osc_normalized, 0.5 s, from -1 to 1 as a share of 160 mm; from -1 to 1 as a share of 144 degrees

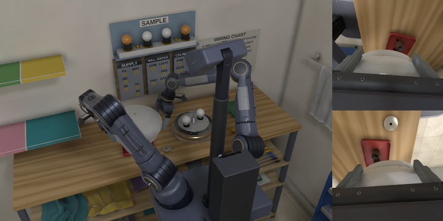R 423 81 1049, -1 33 -94, -100 -1 0, 110. L 421 326 1049, 0 -33 -94, 100 1 0, 110. Base. Camera -819 460 2042, 77 -26 -58, -34 -94 -3

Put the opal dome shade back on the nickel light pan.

[0.101, -0.604, 0.111, 0.000, 0.000, 0.000, -1.00, 0.105, -0.602, 0.110, 0.000, 0.000, 0.000, -1.00, 0.000, 0.000, 0.000]
